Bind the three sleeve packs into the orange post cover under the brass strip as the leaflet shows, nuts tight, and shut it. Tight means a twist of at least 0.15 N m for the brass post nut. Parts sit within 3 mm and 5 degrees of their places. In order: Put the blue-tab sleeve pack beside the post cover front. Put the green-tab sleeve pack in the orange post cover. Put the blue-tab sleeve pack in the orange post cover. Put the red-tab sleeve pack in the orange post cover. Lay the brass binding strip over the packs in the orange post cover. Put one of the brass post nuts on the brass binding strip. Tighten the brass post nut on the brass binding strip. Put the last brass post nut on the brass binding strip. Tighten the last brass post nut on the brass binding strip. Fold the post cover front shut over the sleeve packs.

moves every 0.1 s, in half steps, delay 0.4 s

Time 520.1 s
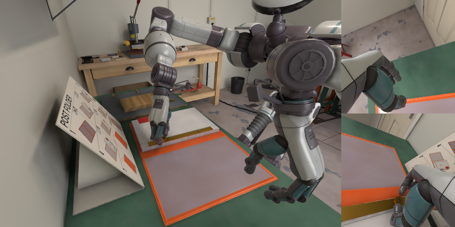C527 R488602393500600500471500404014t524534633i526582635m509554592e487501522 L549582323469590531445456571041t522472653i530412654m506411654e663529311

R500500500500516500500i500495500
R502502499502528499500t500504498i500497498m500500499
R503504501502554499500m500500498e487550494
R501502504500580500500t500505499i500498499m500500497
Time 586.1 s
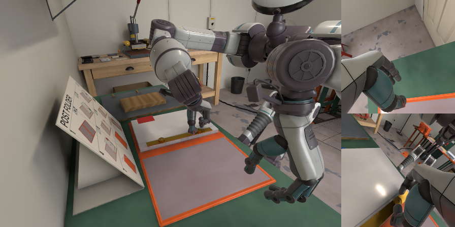C527 R525601406501600499549501587015t524533634i525583635m508554591e491512480 L549582323469590531445456571041t522472653i530412654m506411654e663528311

R499498503500382504500e507462508
R499502503500382504500
R498502501497382503500e494464547
R497504499497384503500
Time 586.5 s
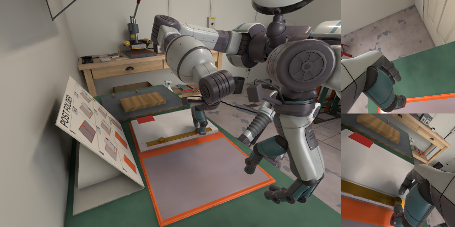C527 R525601407502600499467501595014t524534633i526583635m508554593e494507476 L549582322469590531445456571041t522472653i530412654m506411654e663528311

R498504501497384503500e484470583
R498504501496382501500
R498502501498390501500e478488615
R498500501496428501500
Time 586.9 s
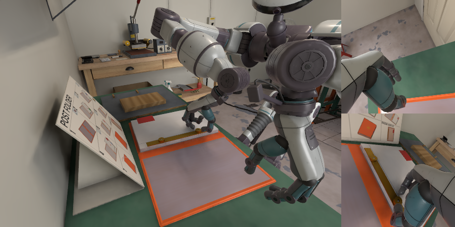C527 R524602407501600501407501538014t524534633i526583635m508554593e493500484 L549582322469590531445456571041t522472653i530412654m506411654e663528311

hold
R502500499
hold
Rt500501500i500498500
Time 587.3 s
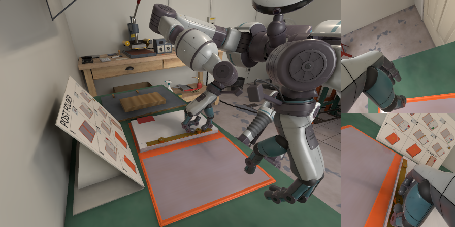C527 R524603407499600502408500461014t524534633i526583635m508554593e490497502 L549582323469590531445456571041t522472653i530412654m506411654e663529311

R497500499t500504500i500495500
R497500497500502500500
R499502496500504500500t500504500i501495500
R499502498500504500500t500498500i501495500
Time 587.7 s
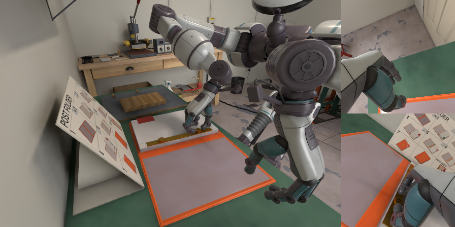C527 R524603406500600500410500456014t524534633i526583635m508554593e489498504 L549582322469590531445456571041t522472653i530412654m506411654e663529311

R499502498500506500500i501495500
R497502499500510500500t501499500i500499500
R500502500502518499500t501504498i500498498m500500499
R503500501502530499500m500500497e505500466
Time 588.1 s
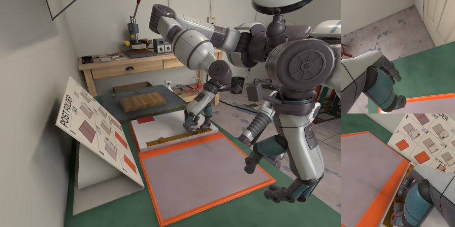C527 R524603406500600500409500458009t524536634i526577636m508554593e489498503 L549582323469590531445456571041t522472653i530412654m506411654e663529311

R502502499500562500500t500505499i500497499e513502431
R502502499500594500500t500504499m500500497
R504504499502612499500i501496499m500500497e519524401
R504504499504616499500t501506498i501495498m500500497e522524409
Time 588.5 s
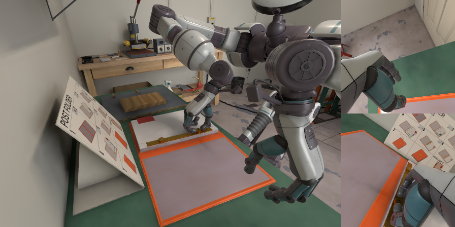C527 R523603406500600500405500467009t524535633i527575635m508554592e490498499 L549582323469590531445456571041t522472653i530412654m506411654e663528311

R504504499504616499500i501494498m500500497e530498419
R505504496504614499500e526502433
R505504496504614499500t502506498i501492497m500500498
R503506497504616499500e498534482
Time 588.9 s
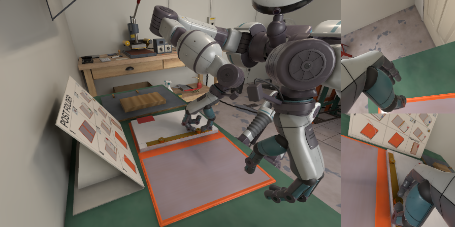C527 R524603407500600499406501534007t523537633i527575635m508554588e493502482 L549582323469590531445456571041t522472653i530412654m506411654e663528311

R502506495502616499500t501507498i502491496m500501498
R502506495501616497500
R500506494501614497500t501508498i502489495m501500498e479526535
R498506494501614497500
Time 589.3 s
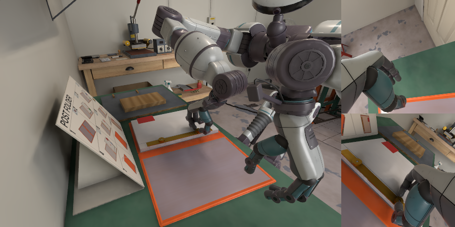C527 R525603407500600499461501592007t524538633i527575636m508554585e495505474 L549582323469590531445456571041t522472653i530412654m506411654e663529311

R498506494499616498500t501509497i501488494m500500498e468532569
R497506497499616496500
R495506498499616496500
R494504496499616496500t501511496i502487493m500501498e479500604
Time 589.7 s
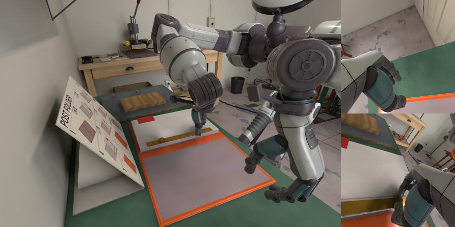C527 R525602406499600500542500591007t524538633i527576636m509555583e492509479 L549582323469590531445456571041t522472653i530412654m506411654e663528311

R492504496497616499500
R493504498497616499500i503486493m500500498
R494504500497616497500e501460606
R494504500497608497500
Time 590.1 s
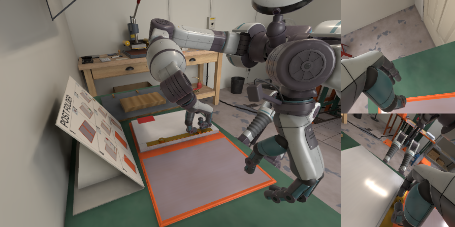C527 R525603405499600501595501530007t524538633i526575636m509555582e486512498 L549582323469590531445456571041t522472653i530412654m506411654e663529311

R494502502495568498500
R494502502495526498500
hold
hold
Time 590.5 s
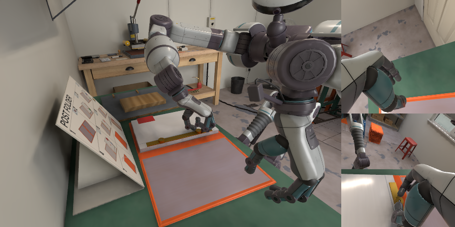C527 R525603405499600502586502450007t524538633i527575636m509555580e487503517 L549582323469590531445456571041t522472653i530412654m506411654e663529311

R500500500500500500500
hold
hold
R498502501
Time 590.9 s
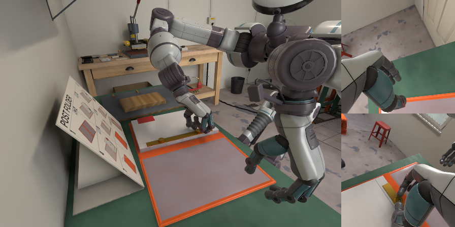C527 R525603405500600500574500433007t524538633i527576636m509555579e487501520 L549582323469590531445456571041t522472653i530412654m506411654e663529311

Rt502509496i502488493m500500499
R496502501500498500500t501504499i501495498
R496504501498496501500t500499500i499500500m500500501
R497504503498492501500i500501500m500500501
R496502501500482500500i500501500
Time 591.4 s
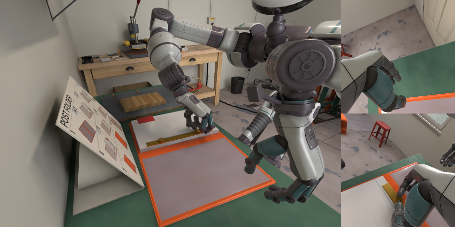C527 R525603405500600500574500433007t524538633i528575636m509555579e487501520 L549582323469590531445456571041t522472653i530412654m506411654e663529311

R498500501501450502500t499498500i500501500
R502498499501412502500t500497500i500502500
R502496499502390499500t500494500i499506499m500499502
R501494497502382499500t500496500i498506498m500499507e504532390
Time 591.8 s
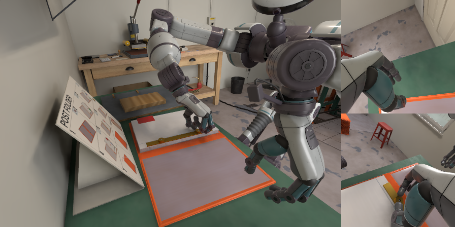C527 R524603405500600500579500438009t524537633i527577637m509555580e487503520 L549582323469590531445456571041t522472653i530412654m506411654e663529311

R504494499503382501500t500499500i498504499m500499509
R506496500503382503500i499500499m500500508
R506500500503382503500i500499500m500500506e526494392
R504502500503382503500
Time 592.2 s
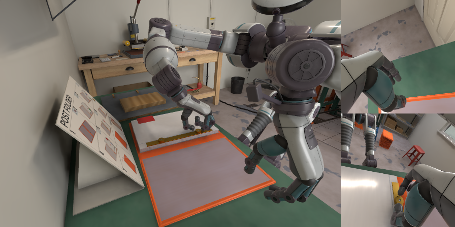C527 R524602405500600499600500505016t524532633i526583636m509554582e485513505 L549582323469590531445457571041t522472653i530412654m506411654e663529311

R502500499501382504500m500500502
R501500502501382504500e527482435
R501498502501382504500m500500501
R501498502502382506500e520470467
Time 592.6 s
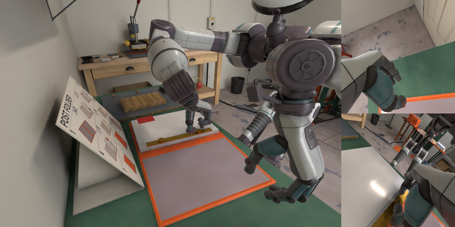C527 R525601406501600499562500578015t524533633i526583635m509554592e489513484 L549582323469590531445456571041t522472653i530412654m506411654e663529311

R501498502500382504500
R501498502500382504500e508460505
R499502503500382504500
R498502501500382504500e496462540
